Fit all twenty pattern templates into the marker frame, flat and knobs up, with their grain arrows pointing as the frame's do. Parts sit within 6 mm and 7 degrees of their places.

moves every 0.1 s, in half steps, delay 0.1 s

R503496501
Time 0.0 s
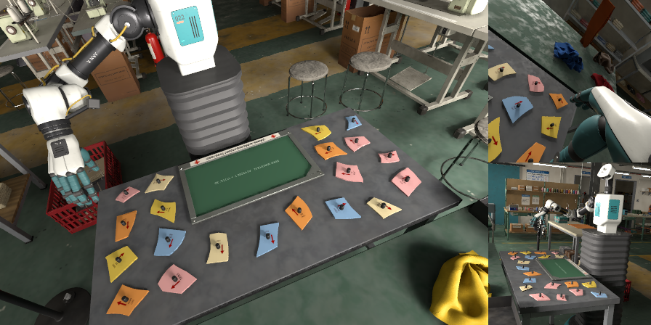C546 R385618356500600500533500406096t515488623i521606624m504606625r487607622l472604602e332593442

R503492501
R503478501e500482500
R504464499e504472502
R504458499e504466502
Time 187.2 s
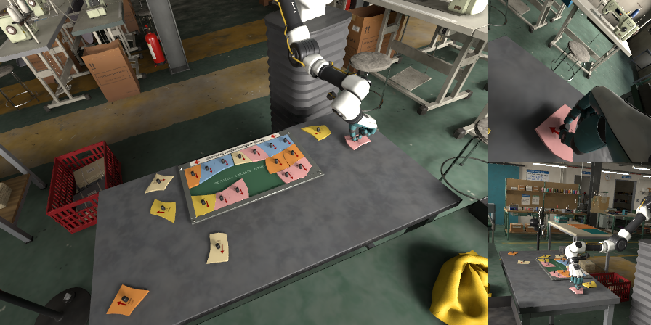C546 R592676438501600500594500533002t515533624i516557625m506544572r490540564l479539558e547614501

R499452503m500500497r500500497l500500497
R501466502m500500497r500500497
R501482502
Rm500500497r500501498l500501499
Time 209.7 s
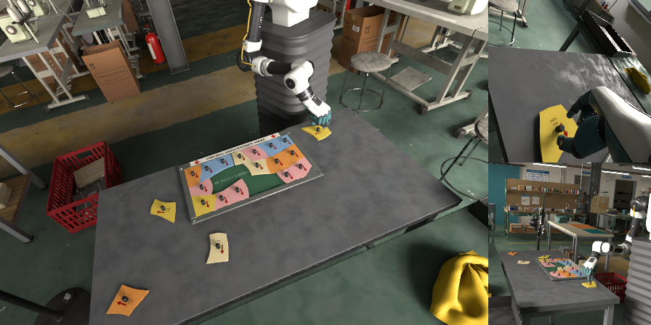C546 R558675461500600500582500443017t515524625i515570626m506543574r490540566l479539560e492631538

R502522499t500506500i500495500
Rt500505500i500495500
R501502502t500506500i500494500
Rt500506500i500494500
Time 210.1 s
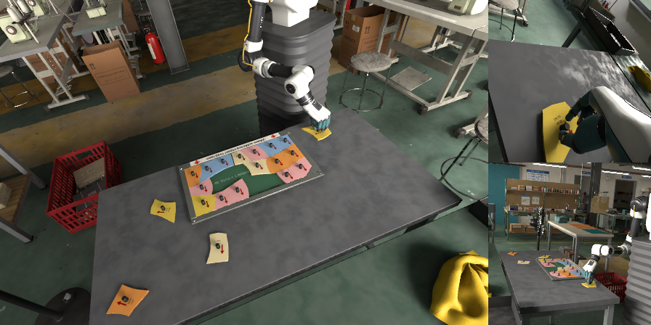C546 R559680461500600500582500443006t515532625i515564626m506543574r490540566l479539560e493631538

Rt500506500i501494500
Rt500503499i500497499
Rt500507497i501494497m500500498r500500499l500500499
Rt501508497i501493497m500500497r500500497l500500497
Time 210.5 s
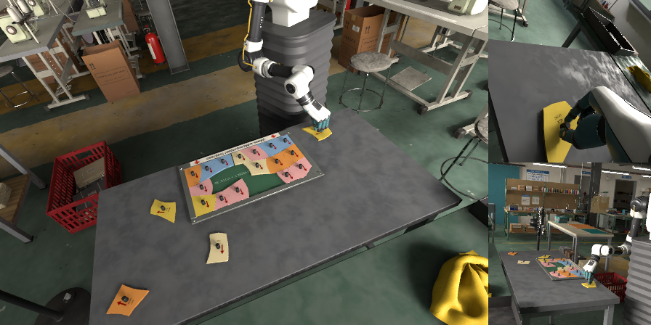C546 R559680461500600500582500443001t515535626i516560626m506543574r490540566l479539560e493631538

R503496501t501509497i501492498
R503484501t501508498m500500497r500500497
R503468501m500500497r500500497l500500498
R502454499
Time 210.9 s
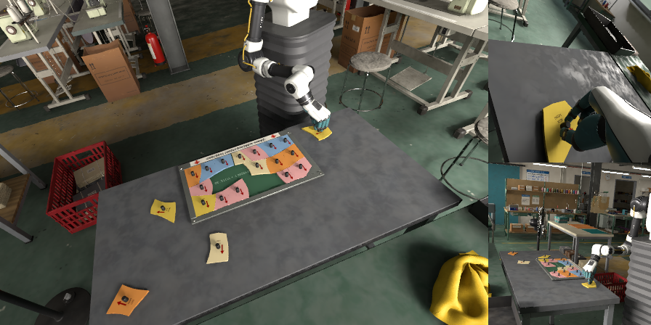C546 R559679461500600500582500443000t515536624i516560626m506544571r491540563l479539557e493631538

R501448502m500500497r500500497l500501498
R503454501
R503466501m500500497r499501498l500501498
R503482501
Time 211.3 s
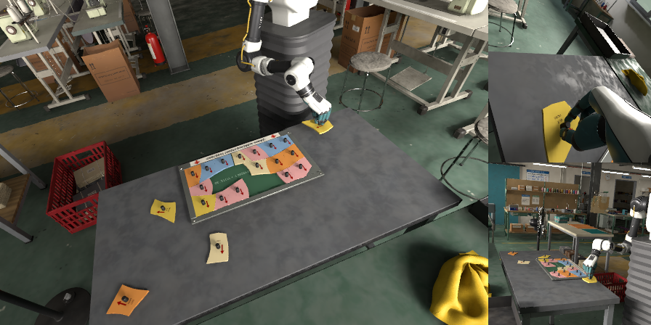C546 R559670461500600500582500443001t515536625i516559626m506544568r491540560l479540555e492630537

R503492501
Rm500500499r500502499
hold
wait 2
B499497501
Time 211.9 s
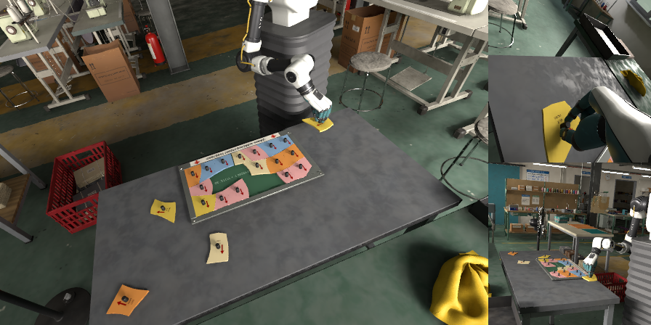C546 R559668461500600500582500443001t515536625i516559626m506544566r490542558l478541553e491630536

B498494502
B496491503
B495488504
B494485505
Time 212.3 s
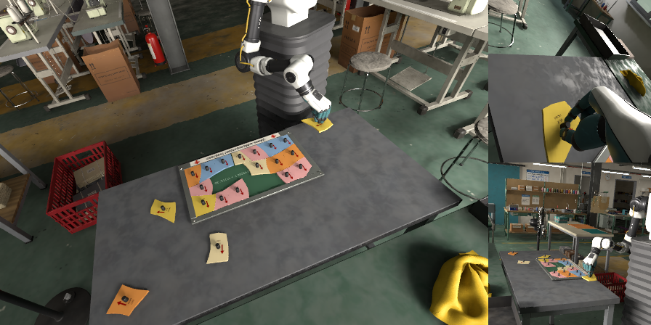C546 R558668460500600500583500444001t515536625i516559626m506544566r490542558l478541553e489630535

B492482506
B491480507
R501496502 B490477508
B490474509
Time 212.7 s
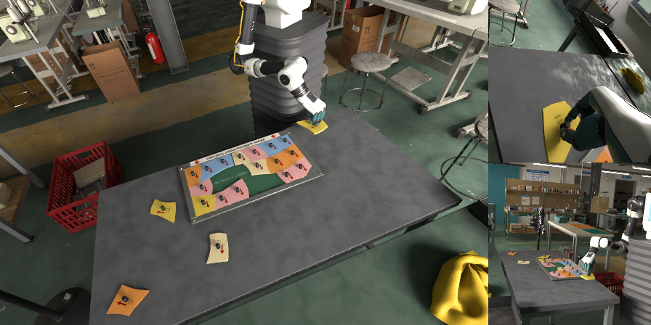C546 R552668458500600500584500445001t515536625i516559626m506544566r490542558l478541553e482630531

B488471509
B487470510
B486467511
B486465512
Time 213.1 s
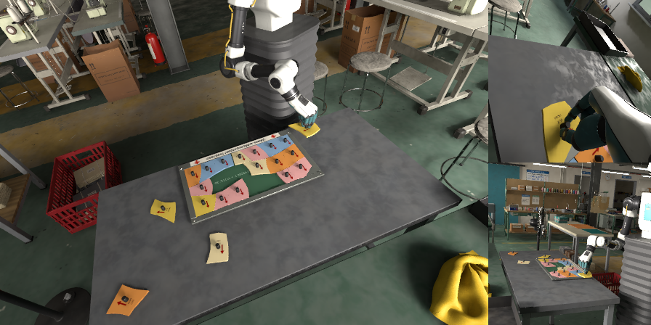C546 R544668454500600500585500447001t515536625i516559626m506544566r490542558l478541553e471630525

B485463512
B485462513
B484459514
B483458514
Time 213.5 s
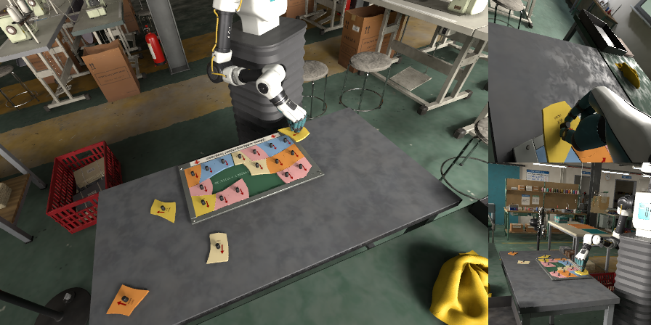C546 R531668448500600500587500451001t515536625i516559626m506544566r490542558l478541553e457630517

B482457514
B482457514
B482455515
B482455515
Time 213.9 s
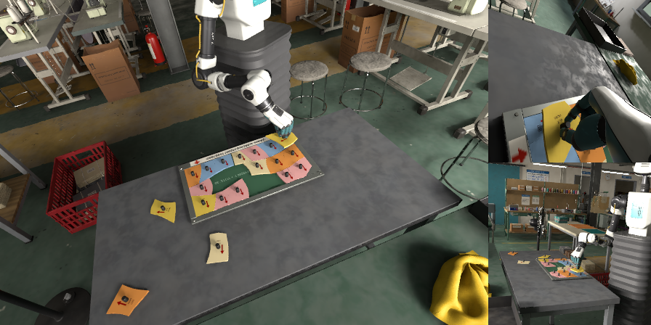C546 R517668441500600500589500454001t515536625i516559626m506544566r490542558l478541553e441630507

B481454516
B481454516
B482454515
B482455515
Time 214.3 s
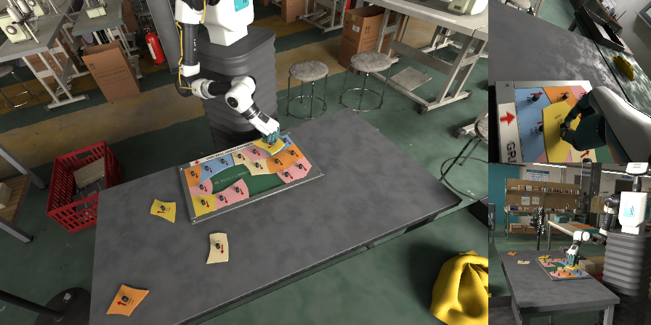C546 R504668433500600500591500458001t515536625i516559626m506544566r490542558l478541553e424630496

B482456515
B482457515
B483457514
B483458514
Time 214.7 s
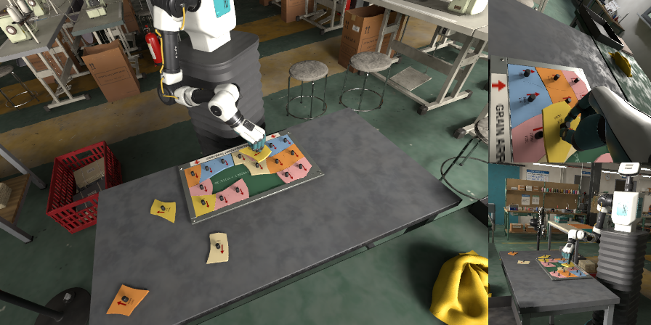C546 R490668425500600500593500463001t515536625i516559626m506544566r490542558l478541553e408630484

B483460513
B484462513
B485462513
B486465512
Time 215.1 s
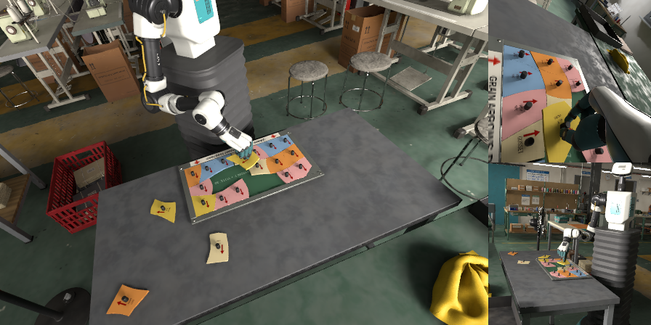C546 R479668417500600500594500466001t515536625i516559626m506544566r490542558l478541553e394630473

B486467511
B487469510
B489472509
B489474509
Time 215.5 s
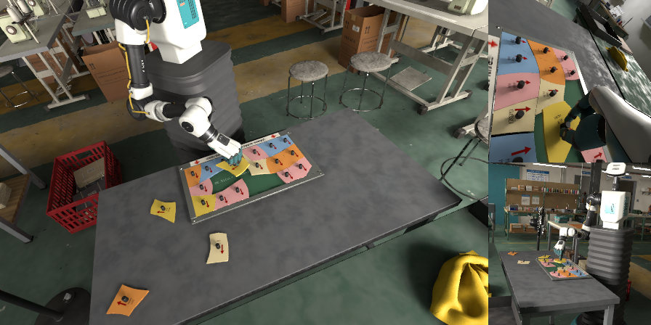C546 R469668410500600500595500469001t515536625i516559626m506544566r490542558l478541553e383630463

B490476508
B491479507
B493482506
B494485505
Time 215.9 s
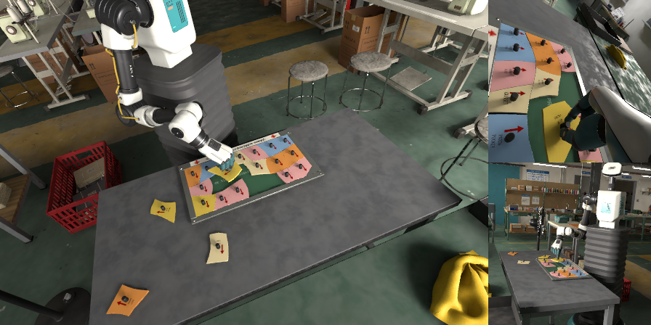C546 R462668404500600500596500472001t515536625i516559626m506544566r490542558l478541553e375630455

B495488504
B496491503
B497494502
hold
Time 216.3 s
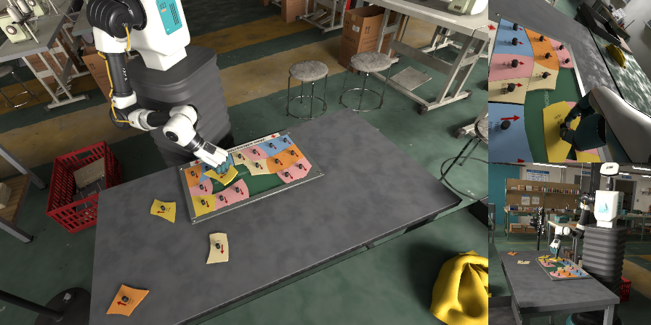C546 R459668401500600500596500473001t515536625i516559626m506544566r490542558l478541553e371630451

hold
hold
R507498503500490500500
R508498504500480500500
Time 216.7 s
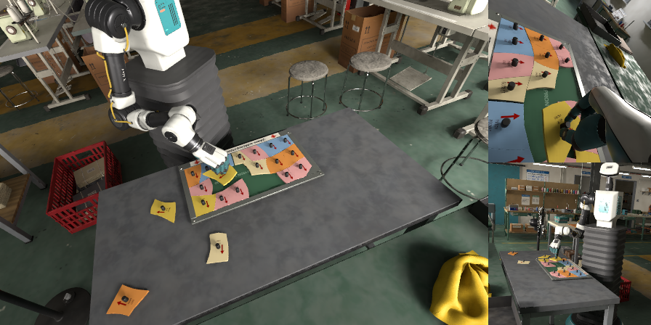C546 R459668401500600500596500473001t515536625i516559626m506544566r490542558l478541553e371630451

R512498507500466500500
R518498509500454500500
R523496513500444500500
R527496515500438500500
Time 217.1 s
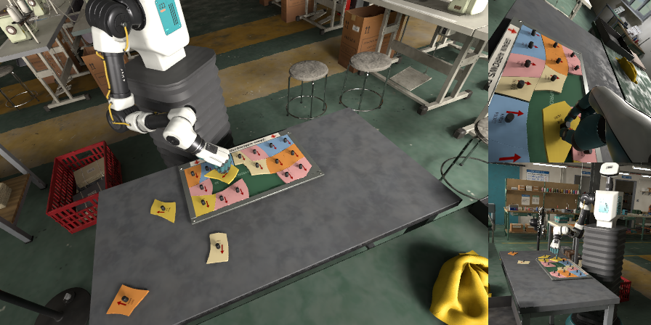C546 R461668403500600500600500495001t515536625i516559626m506544566r490542558l478541553e371630445

R527498515501434502500
R527498515501432502500
R525496515502432499500
R525498515502434499500t502508498
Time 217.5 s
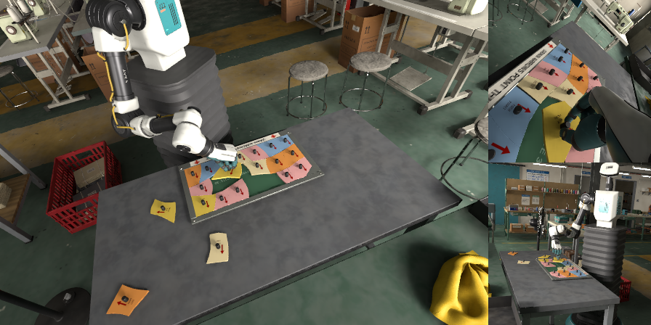C546 R465668405499600499594501534001t515536625i516559626m506544566r490542558l478541553e380629437

R522512514500442500500
R519524514500452500500
R514532510501466502500
R509528506501478502500
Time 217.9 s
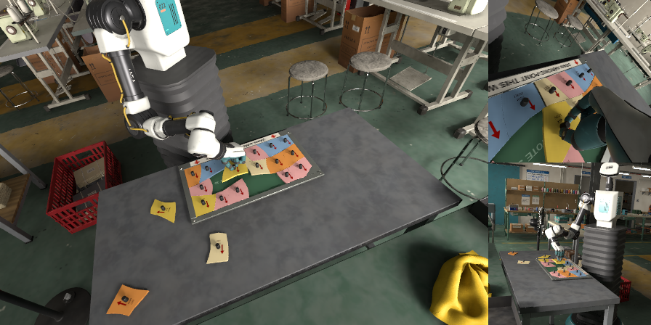C546 R470671408500600500568500573001t516536625i516559626m506544566r490542558l478541553e393630435

R502518503500490500500
R501504502
hold
hold
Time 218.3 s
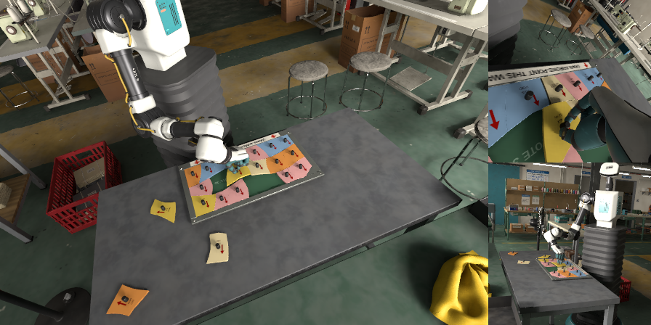C546 R471675408500600500560500580001t516536625i516559626m506544566r490542558l478541553e398630435

hold
R497496502492496496500
R495498503484492491500
R495500506484494491500
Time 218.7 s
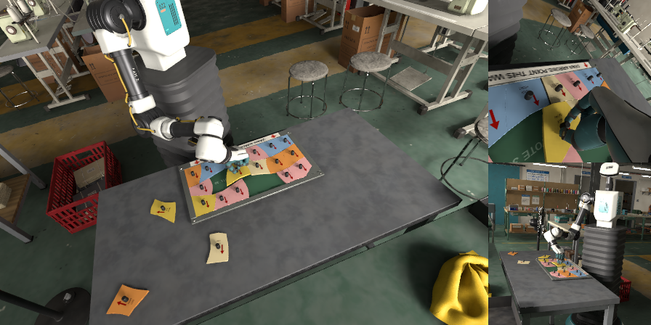C546 R471675408501600498560501580001t516536625i516559626m506544566r490542558l478541553e397630436

R497502507488498493500
R500502507
R501502509500500500500
R501504504508500504500
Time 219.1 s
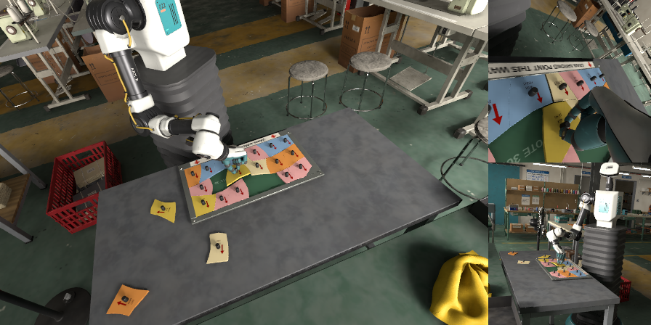C546 R471676409506599490558505582001t516536625i516559626m506544566r490542558l478541553e395631440

R503508501513500505500
R501508497514500507500
R502506499513500505500
hold
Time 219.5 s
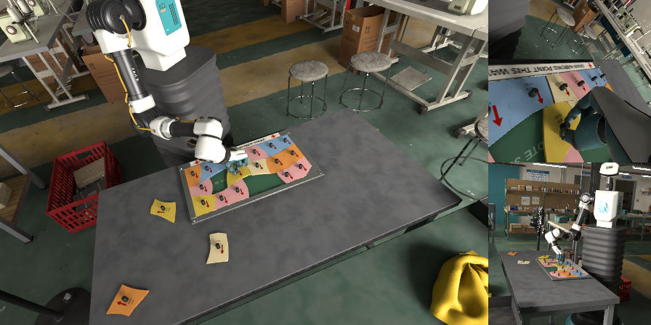C546 R471677409503600497557501582001t516535625i516559626m506544566r490542558l478541553e397630437

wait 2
R499498503t500506498i501494498
Rt500502499i500498499
R499496503t500499500i500501500
Rt500497500i499503500
R501490502t500495500i499505500
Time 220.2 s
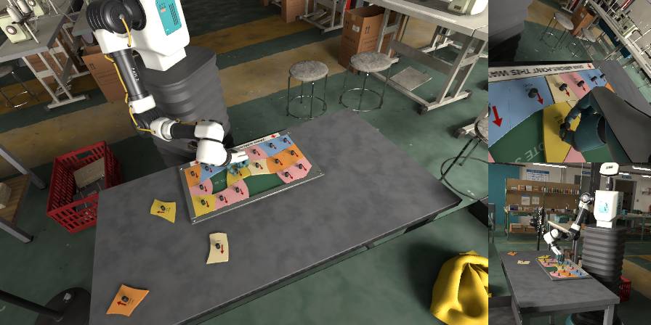C546 R471678409502600501557499582003t515534625i516559626m506544566r490542558l478541553e397630436

R500482500t500487499i499512499m500499503r500498503l500500502
R500472500t500490500i500509500m500498504r500499504l500500503
R500464500500502500500t500494500i500506500m500498504r500500504
R493460497500510500500m500499503r500500504l501498503
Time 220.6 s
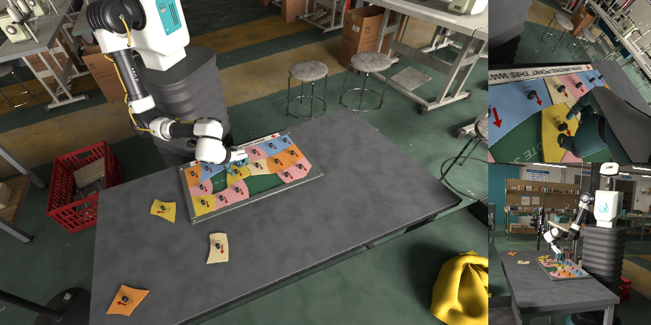C546 R471675409502600500557499582017t515524625i515569625m506543568r490541560l478541555e397630435

R483460492500522500500m500500502r500500502l501499503
R469474487500536500500m500500502r500500502l501499503
R460488484500550500500r500500502
R449498479500562500500t500501500m500501502
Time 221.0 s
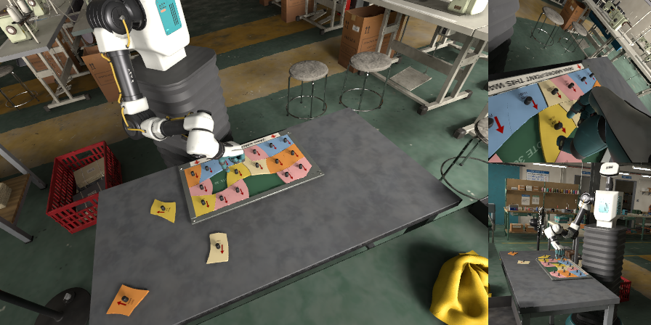C546 R468668407502600500568499573019t515523625i515571625m506542571r490541564l479539559e389629432

R444498475500570500500r500499501
R442498472500574500500r500499501
R443498473500572500500m500501501
R443498473500572500500m500501501
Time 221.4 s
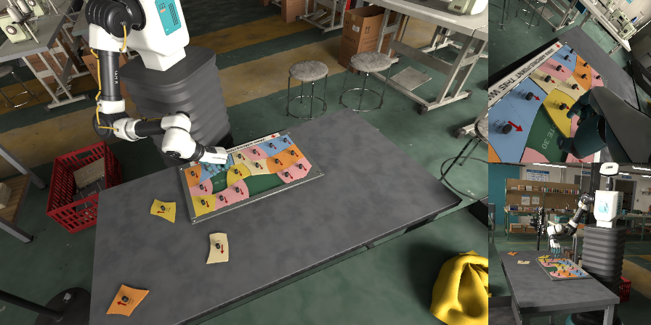C546 R456668401501600500594499533018t515523625i515571625m506543573r490540566l479539559e365623430

R445498472500574500500
R445498472500574500500
R445500472500574500500
R444500471498574501500
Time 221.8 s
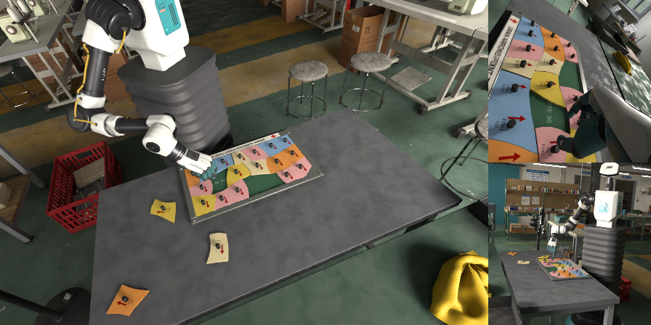C546 R444668396501600500598499482019t515523625i515571625m506543574r490540566l479539559e348614432

R444500471499574503500
R442500472499574503500
R441500470499576503500
R441500467498576501500
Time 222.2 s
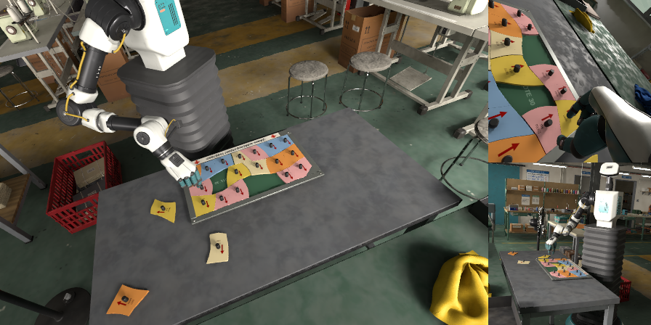C546 R434668390501600500581499441019t515523625i515571625m506543574r490540566l479539559e340610436

R443500469499576503500
R443500469499576503500
R441500470499576503500
R441502470499576503500
